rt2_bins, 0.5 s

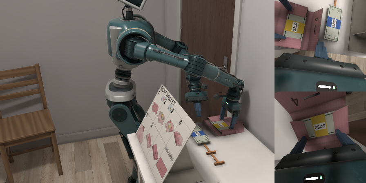R 503 -269 25, -18 -6 -98, -20 98 -3, 98. L 364 -233 58, 4 -59 -81, -98 -18 8, 0. Base. Camera 66 -1637 828, -1 92 -40, 100 -1 -6

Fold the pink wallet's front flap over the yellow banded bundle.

0 128 128 128 128 128 128 27 104 122 108 129 123 130 255 128 128 128
